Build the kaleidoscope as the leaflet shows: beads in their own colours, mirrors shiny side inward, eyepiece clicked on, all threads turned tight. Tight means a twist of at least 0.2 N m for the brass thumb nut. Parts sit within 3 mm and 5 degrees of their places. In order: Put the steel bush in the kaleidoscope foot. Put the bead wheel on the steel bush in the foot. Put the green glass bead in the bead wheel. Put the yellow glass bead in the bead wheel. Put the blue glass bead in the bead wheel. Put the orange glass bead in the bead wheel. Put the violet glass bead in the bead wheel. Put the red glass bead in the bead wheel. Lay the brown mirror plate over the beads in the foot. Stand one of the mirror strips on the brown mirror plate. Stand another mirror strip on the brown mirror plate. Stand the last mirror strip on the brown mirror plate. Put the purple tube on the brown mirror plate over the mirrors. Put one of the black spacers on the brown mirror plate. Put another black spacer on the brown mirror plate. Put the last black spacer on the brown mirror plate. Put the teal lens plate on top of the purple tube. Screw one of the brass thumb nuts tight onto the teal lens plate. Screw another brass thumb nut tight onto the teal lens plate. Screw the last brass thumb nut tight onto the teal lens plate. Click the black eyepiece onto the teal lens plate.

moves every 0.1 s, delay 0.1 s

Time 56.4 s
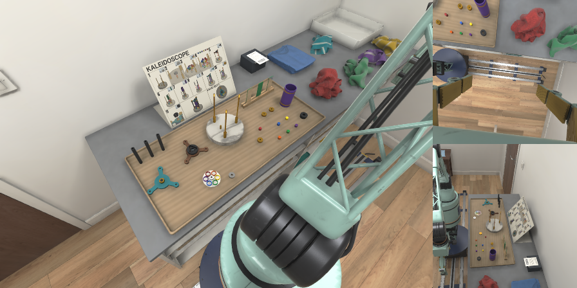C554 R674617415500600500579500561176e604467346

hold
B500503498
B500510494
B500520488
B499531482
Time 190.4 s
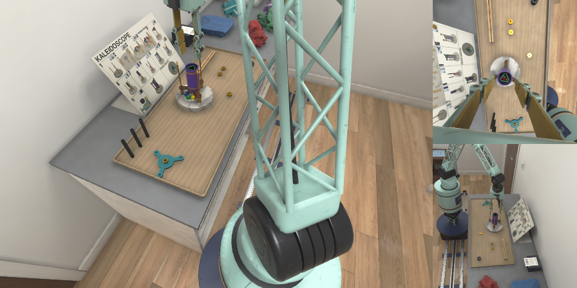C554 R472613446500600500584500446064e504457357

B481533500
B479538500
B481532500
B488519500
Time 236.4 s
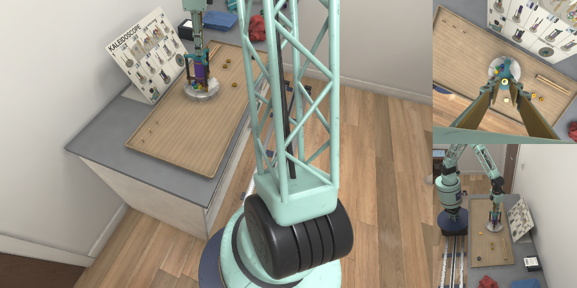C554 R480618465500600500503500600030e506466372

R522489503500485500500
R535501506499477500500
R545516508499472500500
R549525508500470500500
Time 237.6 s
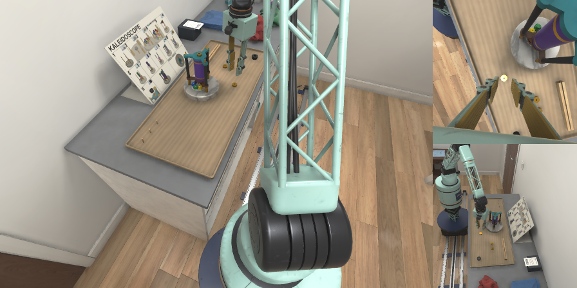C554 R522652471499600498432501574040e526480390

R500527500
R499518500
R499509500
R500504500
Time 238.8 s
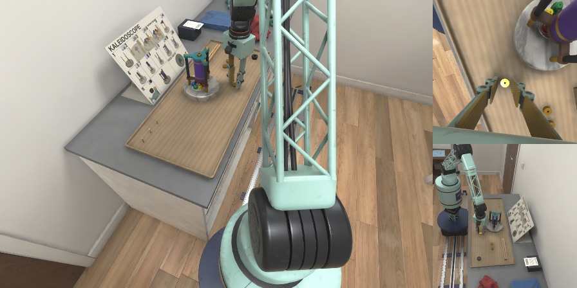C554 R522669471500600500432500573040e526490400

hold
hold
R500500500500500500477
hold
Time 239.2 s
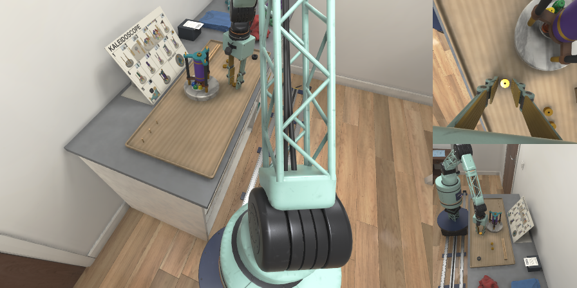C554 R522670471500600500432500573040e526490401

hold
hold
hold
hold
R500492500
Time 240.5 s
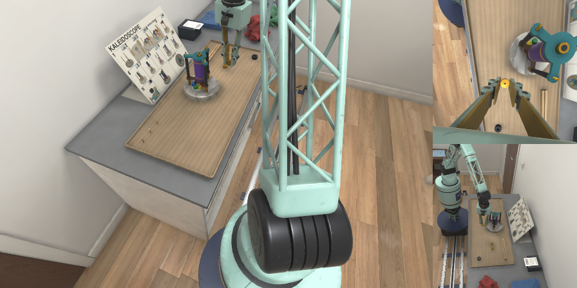C554 R512636473500600501415500553026e522475385

R463454506499473500500
R461459507499474500500
R461465507499476501500
R467480506499483501500
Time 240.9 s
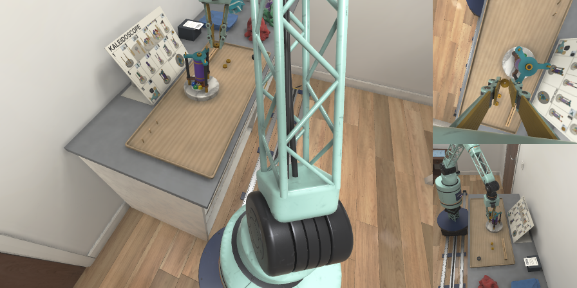C554 R497617475501600501401501517026e515469377

R475493505499491501500
R486506503
R495512501500499501500
R500511501
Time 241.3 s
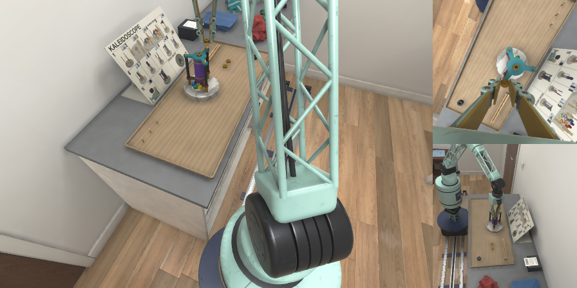C554 R488615477501600499400501504026e510470378

hold
R500500500
hold
hold
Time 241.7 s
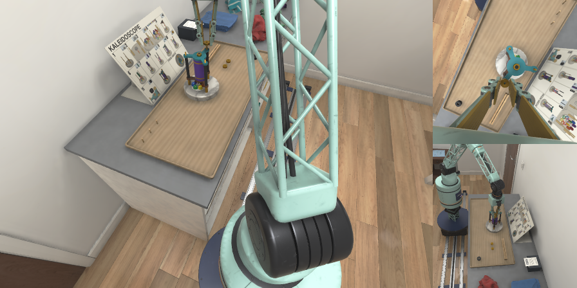C554 R488617477500600500400500504026e510471379

R500500500
hold
R500503500
R501505500
R501506500
R500505500
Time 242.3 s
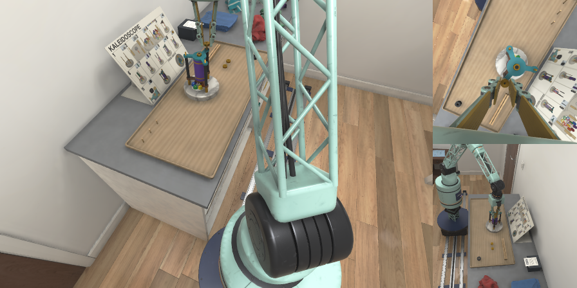C554 R488618477500600500400500504026e510472379

R500506500
R500508500500500500500
R500505500
R500502499
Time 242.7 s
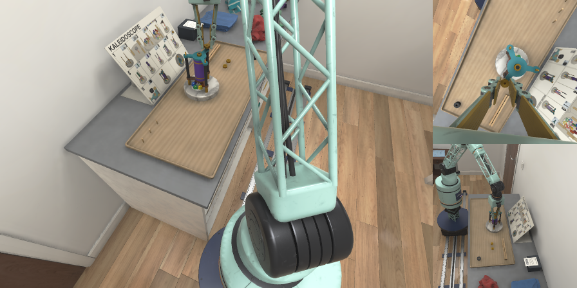C554 R488621477500600500400500504026e509472380

hold
hold
R500501499500517500500
R500501499500534500500
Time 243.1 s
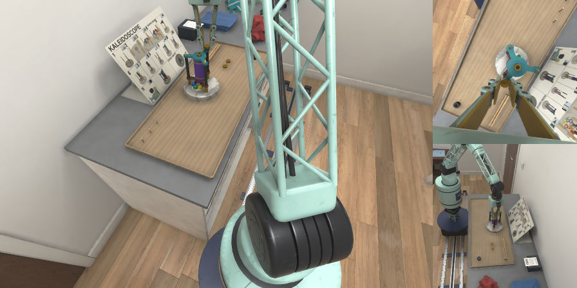C554 R488621477500600500400500507026e509472380

R500501500500541500500
R500501500500541500500
R500501500500541500500
R500501499500541501500
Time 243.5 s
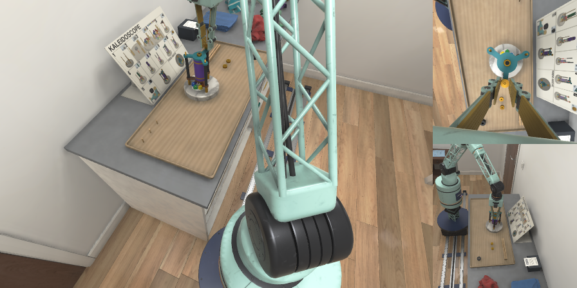C554 R488621477500600501422500563026e509472380

R500501500500541501500
R500501500500541500500
R500501500499541500500
R500501500500540500500
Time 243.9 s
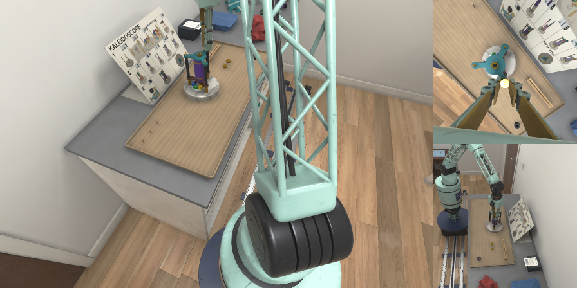C554 R488621477500600501474499597026e509472380

R500501500500540501500
R500501500500541500500
R500501500500541500500
R500501500500540500500
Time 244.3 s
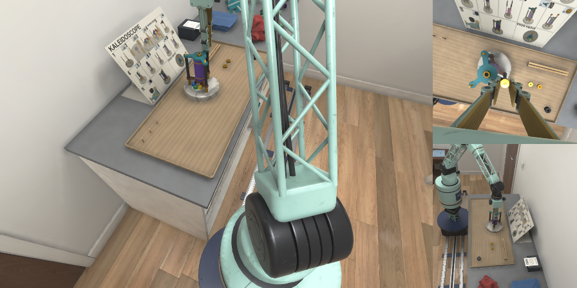C554 R488622477500600501535499594026e509472380

R500501500500540501500
R500501500500541500500
R500501500500541500500
R500501500500541500500
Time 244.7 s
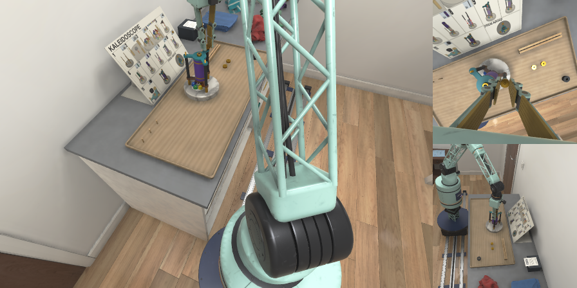C554 R488622477501600501583499556026e509472380

R500501500500541501500
R500501500500540500500
R500501500500540500500
R500501500500541500500
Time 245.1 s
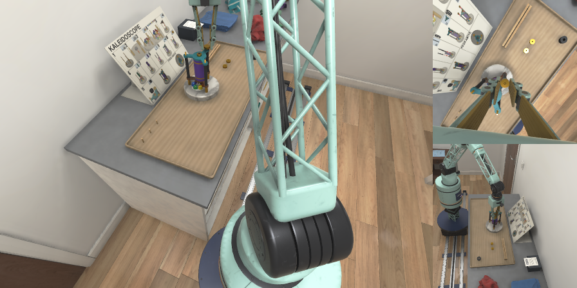C554 R488622477501600500600499497026e509472380

R500501500500541501500
R500501500500541501500
R500501500500540500500
R500501500500540500500
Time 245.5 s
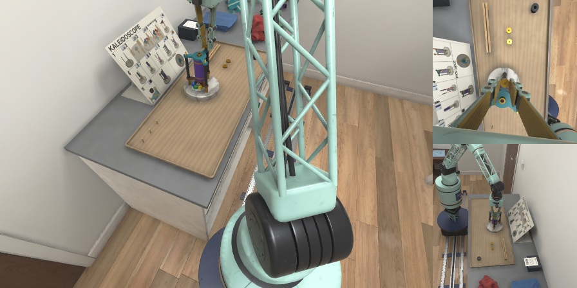C554 R488622477500600500579500439026e509472380

R500501500500540500500
R500501500500540501500
R500501500500540500500
R501501500500541500500
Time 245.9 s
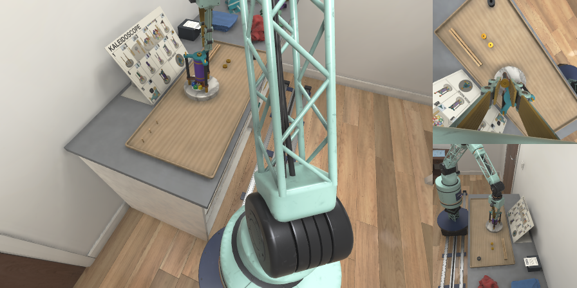C554 R488622477500600500529500404025e509473380

R500501500500541500500
R500501500500541501500
R500501500500540500500
R500501500500540500500
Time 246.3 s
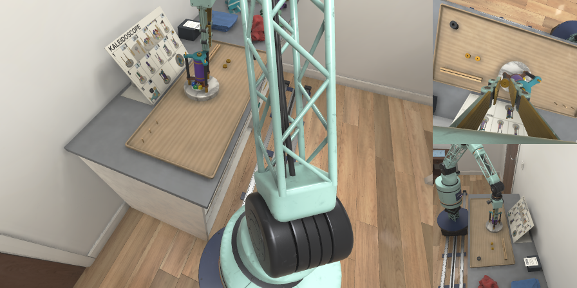C554 R488622477500600500468500405025e509473381

R500501500500540500500
R500501500500541500500
R500501500500541500510
R500501500500530500507
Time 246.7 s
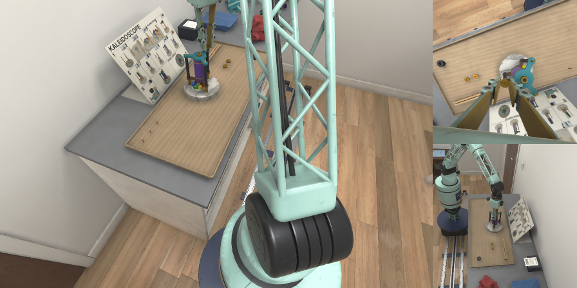C554 R488622477500600500419500442025e509473381

R500501499500513500500
hold
R500499500
R500500501500489500500
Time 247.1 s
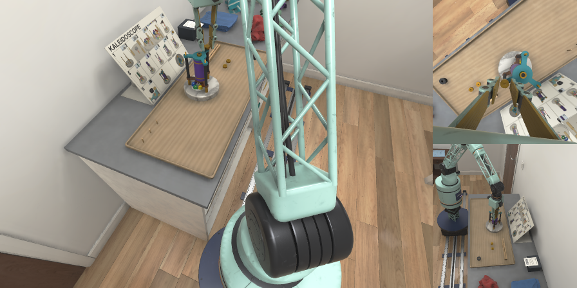C554 R488622477500600500409500459033e509473381

R500500500500472500500
R500500500500461500500
R500499500500459500500
R500500500500459500500
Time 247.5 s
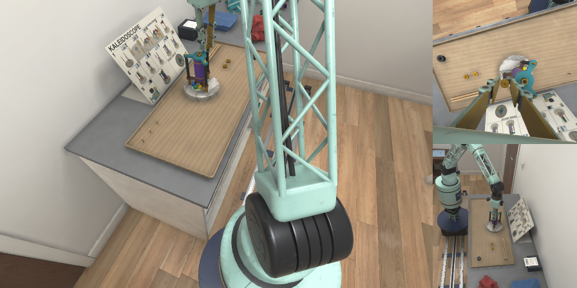C554 R488622477500600500435500424033e509473381

R500500500500459500500
R500500500500459500500
R500500500500459500500
R500500500500460500500
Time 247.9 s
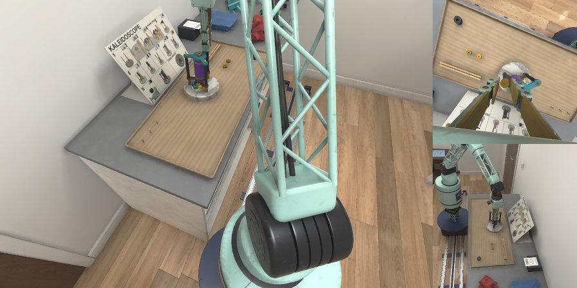C554 R488622477500600500492500400033e509473380

R500500500500460500500
R500500500500459500500
R500500500500459500500
R500500500500460500500
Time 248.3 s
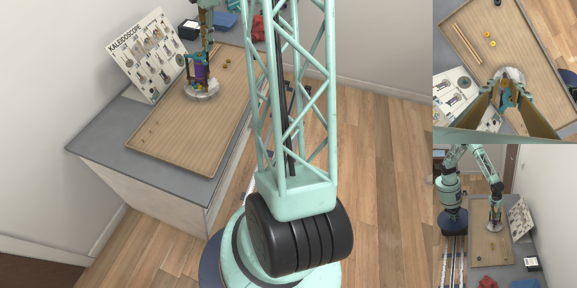C554 R488622477500600500552500414033e509473380

R500500500500460500500
R500500500500459500500
R500500500500459500500
R500500500500459500500
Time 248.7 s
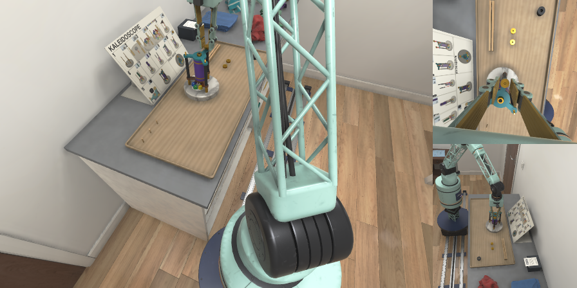C554 R488622477500600500592500461033e509472380

R500500500500459500500
R500500500500460500500
R500500500500460499500
R500500500500459499500
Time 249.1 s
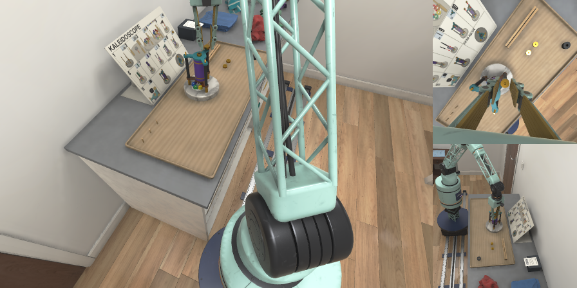C554 R488622477500600500598500521033e509472380

R500500500500459500500
R501500500500459500500
R500500500500460500500
R500500500500460500500
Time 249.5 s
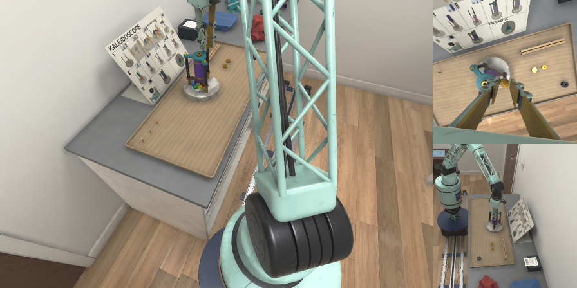C554 R488622477500600500566500575033e509472380

R500500500500460500500
R500500500500460500500
R500500500500460500500
R500500500500460500500
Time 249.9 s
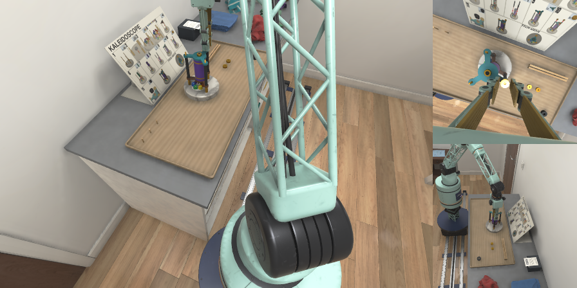C554 R488622477500600500511500599033e509472380

R500500500500460500500
R500500500500460500500
R500500500500460500500
R500500500500460500500
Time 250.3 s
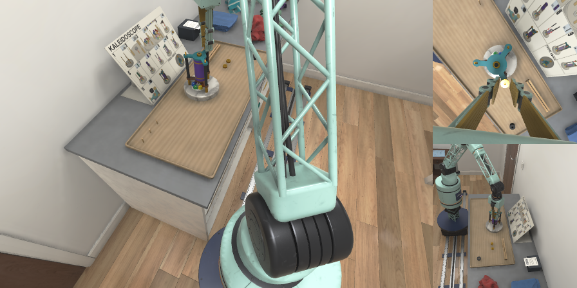C554 R488622477500600500452500588033e509472380

R500500500500461500500
R500500500500461500500
R500500500500465500484
R500500500500480500500
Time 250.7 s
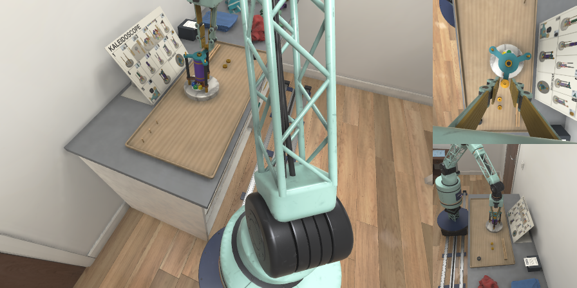C554 R488622477500600500411500545033e509472380

hold
hold
hold
hold
R500500500500517500500
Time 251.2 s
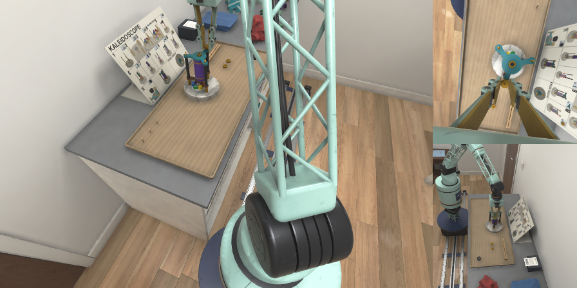C554 R488622477500600500406500535025e509472380

R500500500500534500500
R500500500500541500500
R500500500500541501500
R500500500500541501500
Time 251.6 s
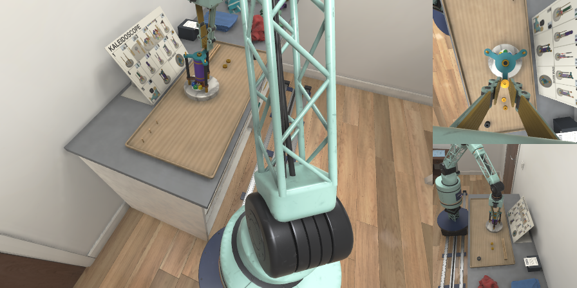C554 R488622477500600500428500570024e509472380

R500500500500540500500
R500500500500540500500
R500500500500540500500
R500500500500540500504
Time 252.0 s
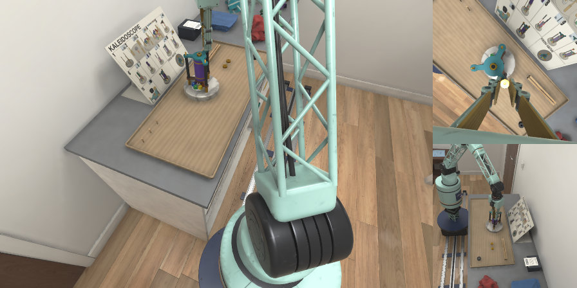C554 R488622477500600500482500598024e509472380

R500500500500540500500
R500500500500540500500
R500500500500540500500
R500500500500541500500
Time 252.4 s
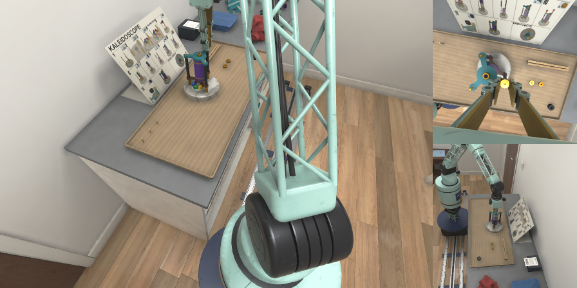C554 R488622477500600500542500591024e509472380

R500500500500541500500
R500500500500539500500
R500500500500539500500
R500500500500540500500
